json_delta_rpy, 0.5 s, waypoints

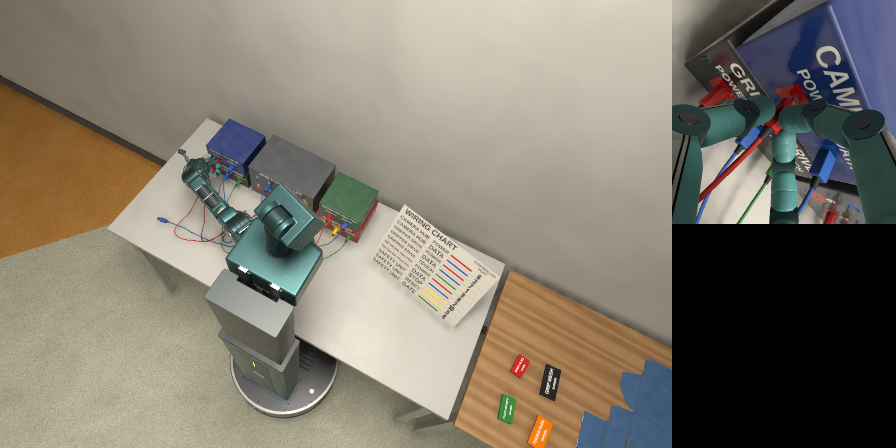R 421 572 927, 83 0 -55, 28 -87 42, 9, tips 0 -16 151, 5 3 147, -15 9 151. Base. Camera -345 -269 2449, 44 16 -88, 47 -88 8

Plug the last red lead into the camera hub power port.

{"arm": {"position": {"x": -18.6, "y": -0.8, "z": -5.4}, "rotation": {"roll": -0.2, "pitch": -13.6, "yaw": 0.0}, "grip": 0.01, "thumb": {"thumb_x": 0.0, "thumb_y": 5.9, "thumb_z": -2.2}, "index": {"index_x": 0.1, "index_y": 0.0, "index_z": 0.8}, "middle": {"middle_x": 8.0, "middle_y": -5.0, "middle_z": -3.6}}, "base": {"forward": -0.1, "left": 0.0, "turn_left": 0.0}}
